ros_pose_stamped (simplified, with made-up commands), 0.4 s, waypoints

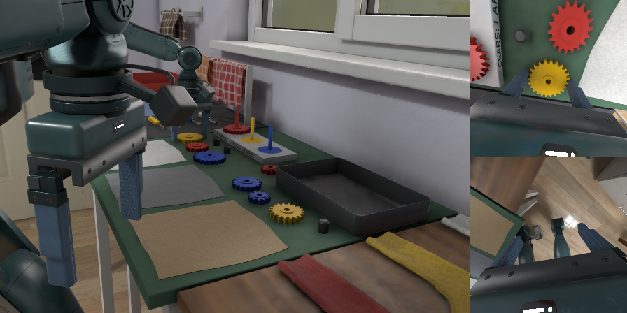R 334 -113 130, 0 0 -100, 0 -100 0, 110. L 163 616 15, 0 0 -100, -77 -64 0, 75. Base. Camera 530 -422 327, -21 92 -32, 97 23 3
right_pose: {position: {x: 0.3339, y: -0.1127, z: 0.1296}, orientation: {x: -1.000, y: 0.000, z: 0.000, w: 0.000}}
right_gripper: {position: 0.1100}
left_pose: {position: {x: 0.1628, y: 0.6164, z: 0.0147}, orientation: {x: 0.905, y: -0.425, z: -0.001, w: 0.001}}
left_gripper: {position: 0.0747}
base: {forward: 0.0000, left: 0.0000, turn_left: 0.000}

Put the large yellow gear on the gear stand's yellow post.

left_pose: {position: {x: 0.1777, y: 0.6170, z: 0.1059}, orientation: {x: 0.905, y: -0.425, z: -0.001, w: 0.001}}
left_gripper: {position: 0.0637}
